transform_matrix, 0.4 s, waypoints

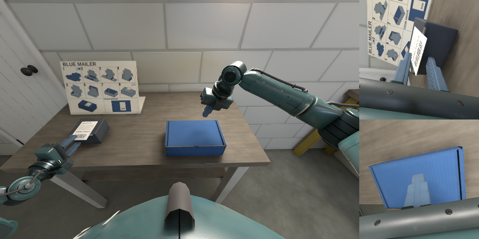R 537 -114 987, 17 27 -95, 3 -96 -27, 0. L 440 439 920, 98 -1 -21, -21 -2 -98, 28. Base. Head 0 43. Camera 112 0 1349, 73 0 -68, 0 -100 0
right matrix: 0.984 0.029 0.174 0.537 -0.019 -0.963 0.268 -0.114 0.176 -0.267 -0.948 0.987; gripper: 0.000
left matrix: -0.005 -0.206 0.979 0.440 -1.000 -0.021 -0.010 0.439 0.022 -0.978 -0.206 0.920; gripper: 0.028
base: 0.000 0.000 0.000
head: -0.001 0.750

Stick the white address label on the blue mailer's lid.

right matrix: 0.984 0.030 0.175 0.537 -0.018 -0.964 0.267 -0.114 0.177 -0.266 -0.948 0.987
left matrix: -0.003 -0.204 0.979 0.453 -1.000 -0.024 -0.008 0.439 0.025 -0.979 -0.204 0.916; gripper: 0.014
head: 0.000 0.750
